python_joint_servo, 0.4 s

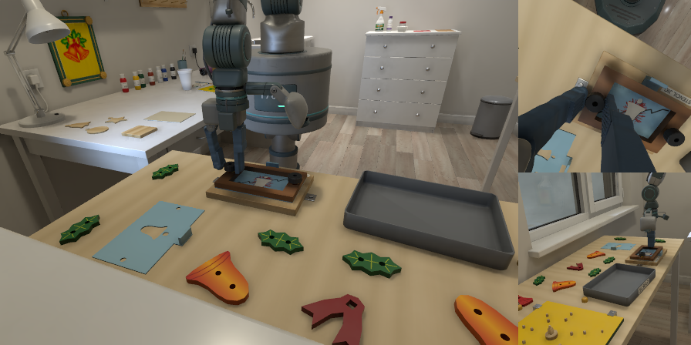R joints 0 52 104 -1 23 -2, 567 0 47, 0 0 -100, -4 100 0, 29. Torso joints 252. Base. Camera 1124 212 340, -85 -24 -47, -26 97 -3
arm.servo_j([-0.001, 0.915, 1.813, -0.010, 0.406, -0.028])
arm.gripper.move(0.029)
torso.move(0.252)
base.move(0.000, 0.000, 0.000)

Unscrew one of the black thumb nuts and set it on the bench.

arm.servo_j([0.011, 0.906, 1.838, -0.015, 0.406, -0.961])
arm.gripper.move(0.024)
